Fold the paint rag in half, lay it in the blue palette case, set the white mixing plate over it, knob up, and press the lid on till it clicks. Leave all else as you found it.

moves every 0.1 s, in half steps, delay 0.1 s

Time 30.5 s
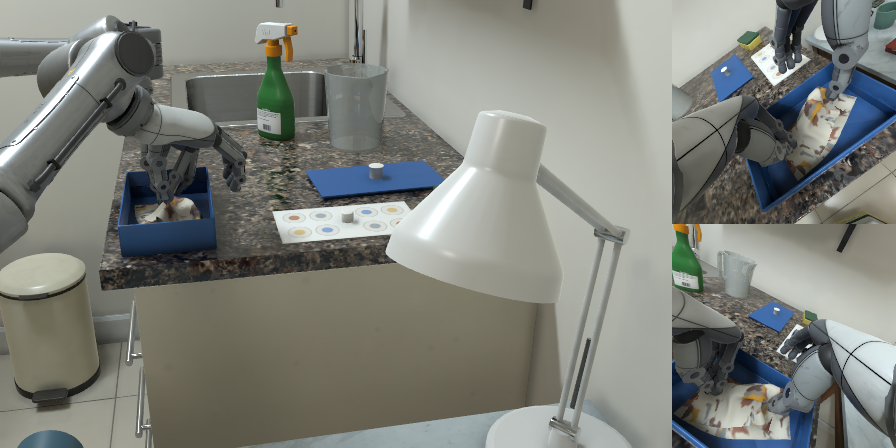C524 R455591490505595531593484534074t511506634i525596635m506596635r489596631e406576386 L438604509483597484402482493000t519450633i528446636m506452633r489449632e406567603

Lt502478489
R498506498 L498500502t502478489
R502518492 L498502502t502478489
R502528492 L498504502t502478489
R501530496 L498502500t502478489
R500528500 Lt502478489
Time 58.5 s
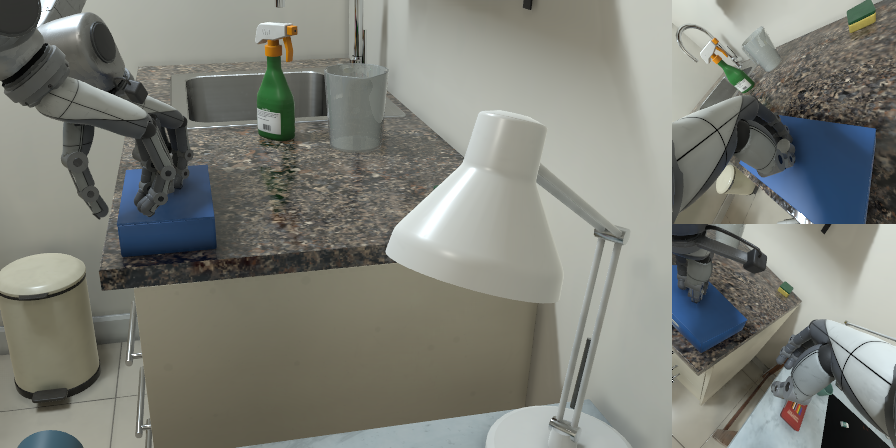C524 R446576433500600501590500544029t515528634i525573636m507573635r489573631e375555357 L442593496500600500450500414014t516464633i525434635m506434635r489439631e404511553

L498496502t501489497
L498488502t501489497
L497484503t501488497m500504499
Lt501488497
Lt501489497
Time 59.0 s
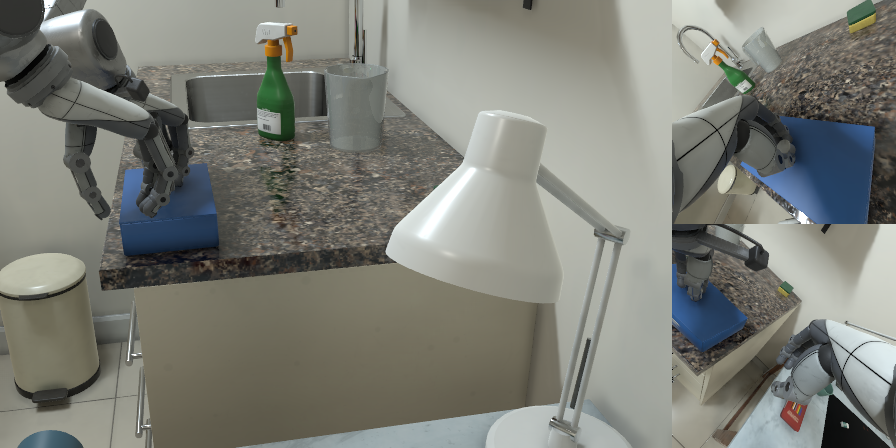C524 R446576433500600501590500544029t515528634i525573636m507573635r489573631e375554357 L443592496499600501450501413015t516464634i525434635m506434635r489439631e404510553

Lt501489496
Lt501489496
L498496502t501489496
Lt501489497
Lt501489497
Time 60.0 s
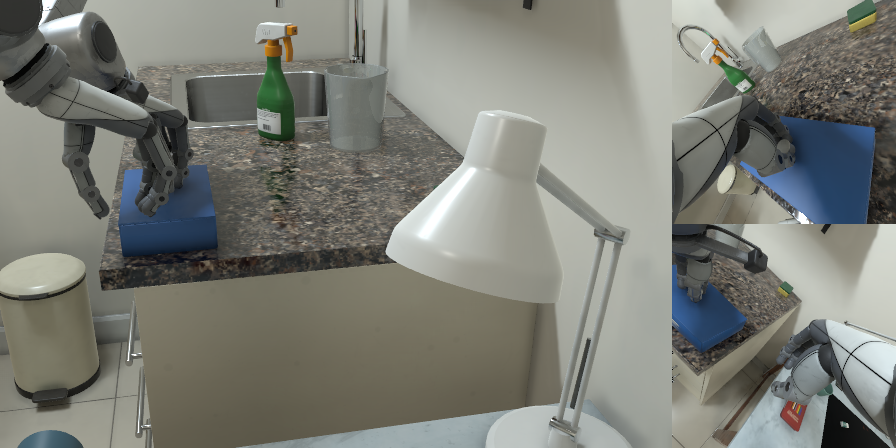C524 R446576433500600501590500544029t515528634i525573636m507573635r489573631e375554357 L443593496500600501450501413014t516465634i525434635m506434635r489439631e404511552

Lt501489497
Lt501491498i499506499
Lt500496499i500502499m500502499
Lt500501500i500500499m500499500
Li500499500r500499500
Lt500501500m500499500r500498500
Li500499500m500499500r500498500
Lt500502500i500498500m500497500r500497500
Lt499507500i500493500m500493500r500493500
Lt498509500i500493500m500493500r500490500
Lt498510500r500490500
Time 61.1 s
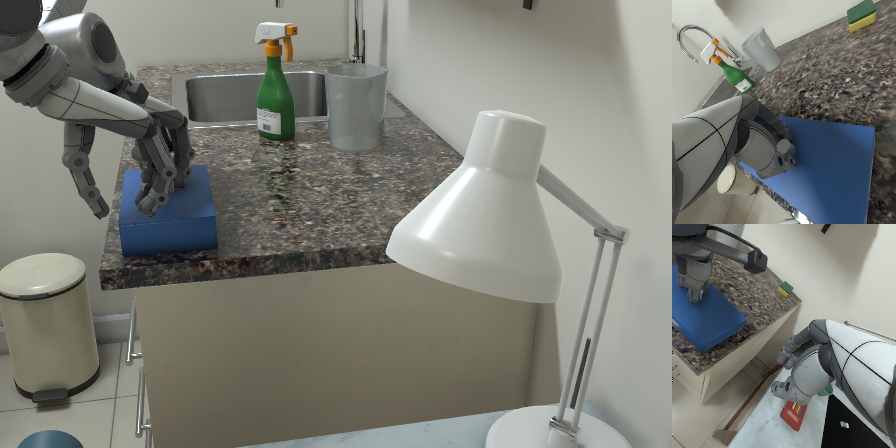C524 R446576433500600501590500544029t515528634i525573636m507573635r489573631e375554357 L443593496500600501450501413029t515471634i525426635m506426635r489430631e404511552

Lt499507500
Lt499505500
L497496503
L497472503i500499500
L499442506t500494500i500502500m500501500
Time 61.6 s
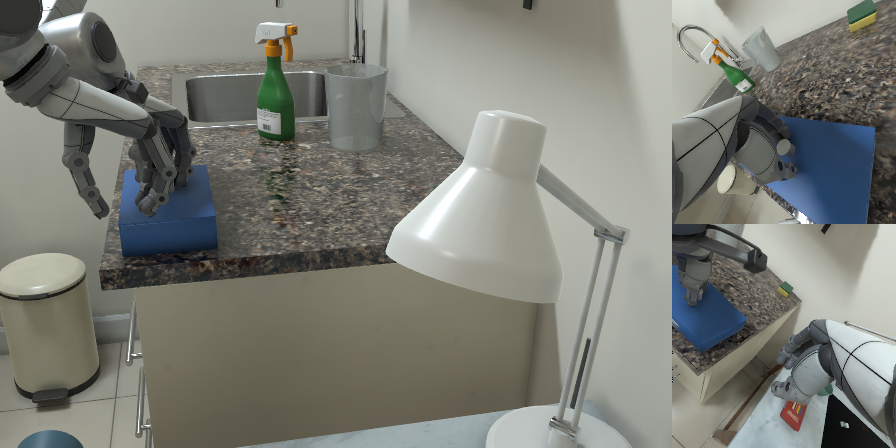C524 R446576433500600501590500544029t515528634i525573636m507573635r489573631e375554357 L443591496500600501450501414038t514479634i525424635m506424635r489424631e404509553

L497424524t501488498i499505499m500502499
L494418546t500499500i500500501m501500500e458438532
L494428558t500501501i500498501e453438537
L492442554e467460540
L496466536
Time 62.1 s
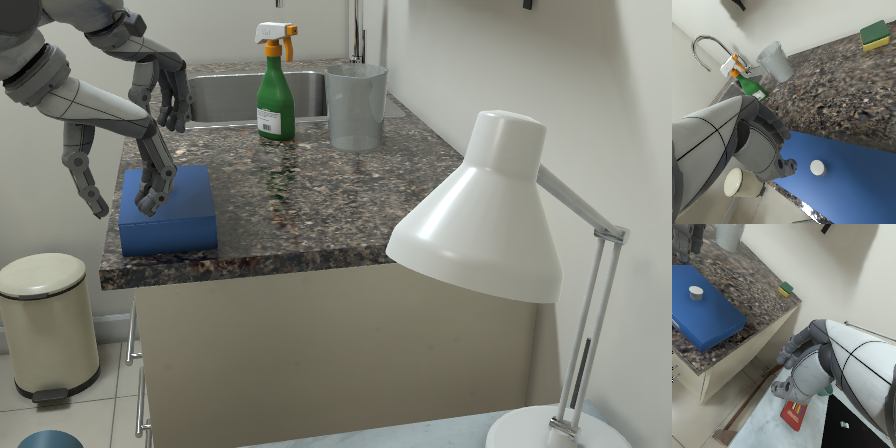C524 R446575433500600501590500544029t515528634i525573636m507573635r489573631e375555357 L442571508500600500450500414033t514474634i525425636m507425635r489424631e394496563

L499488516m499500500
hold
hold
hold
hold
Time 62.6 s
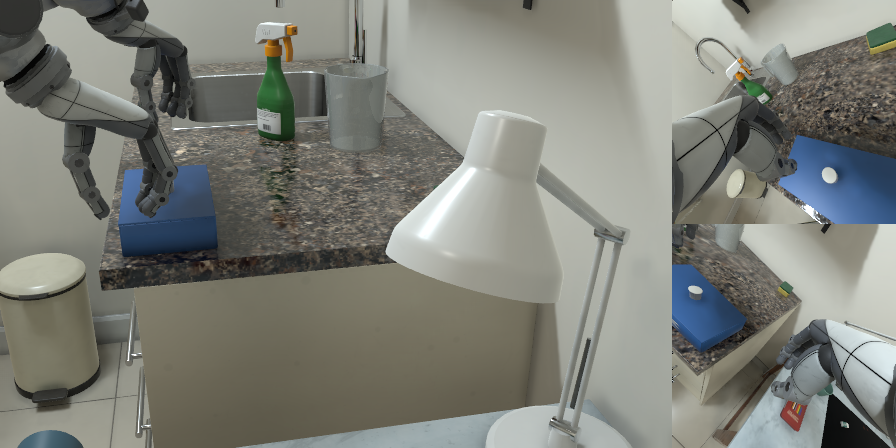C524 R446576433500600501590500544029t515528634i525573636m507573635r489573631e375554357 L442571509500600501450501413033t514474634i525425636m506425635r489424631e393495564

hold
hold
hold
hold
hold
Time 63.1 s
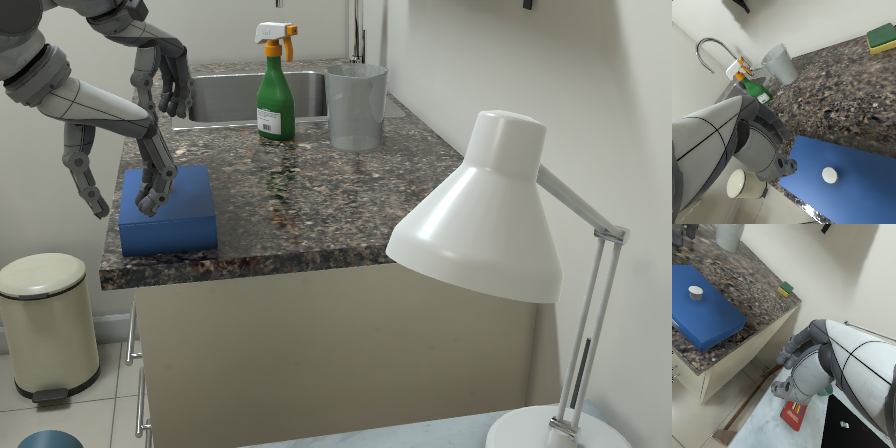C524 R446576433500600501590500544029t515528634i525573636m507573635r489573631e375554357 L442571509500600501450501413033t514474634i525425636m506425635r489424631e393495564

hold
hold
hold
hold
hold
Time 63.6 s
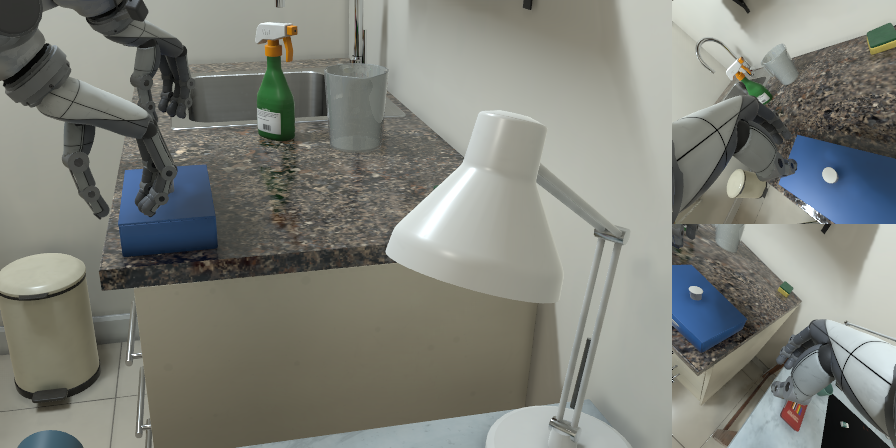C524 R446576433500600501590500544029t515528634i525573636m507573635r489573631e375554357 L442571509500600501450501413033t514474634i525425636m506425635r489424631e393495564

done
